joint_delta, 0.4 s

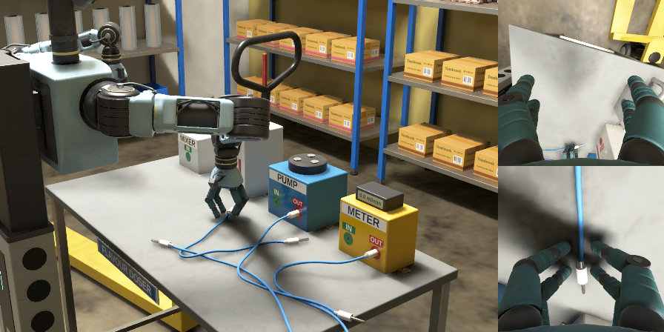R joints 86 35 -112 105 80 -68 -48, 419 -114 818, 0 0 -100, -51 86 0, 24, tips 18 -20 131, 19 20 131, -19 20 131, -19 -21 131. L joints 134 98 -119 127 -85 105 46, 336 384 1027, 0 0 -100, 97 26 0, 112, tips 19 66 131, 19 -66 131, -19 -66 131, -19 66 131. Torso joints 698. Base. Camera -508 -1514 1568, 55 76 -34, 81 -58 -1

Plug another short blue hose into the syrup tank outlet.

R493498498495494506499502t501499500i500501500m500501499r500499500 L500498499499500499500500 B500500500
